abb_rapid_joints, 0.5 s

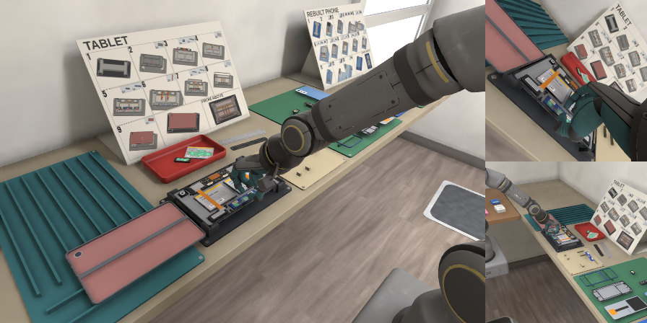R joints 31 3 28 133 1 7 -4, 453 -1 886, 0 0 -100, 100 0 0, 5, tips 15 27 90, 15 52 92, 5 36 62. Torso joints 492. Base. Camera 123 352 1303, 58 -59 -57, -69 -72 4
MoveAbsJ [30.8,3.1,28.4,133.0,1.2,7.5,-3.9], vmax, fine, tool0;
g_MoveTo 4.9;
Set_thumb [14.7,26.8,90.4];
Set_index [15.1,52.2,91.8];
Set_middle [5.5,36.4,62.2];
Set_torso [491.6];
Set_base [0.0,0.0,0.0];

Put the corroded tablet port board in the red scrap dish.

MoveAbsJ [25.8,5.5,23.5,133.6,-5.5,4.6,2.5], vmax, fine, tool0;
g_MoveTo 4.8;
Set_thumb [14.7,27.5,90.0];
Set_index [15.0,52.3,91.9];
Set_middle [5.3,36.7,61.5];
Set_base [-0.1,0.3,0.0];
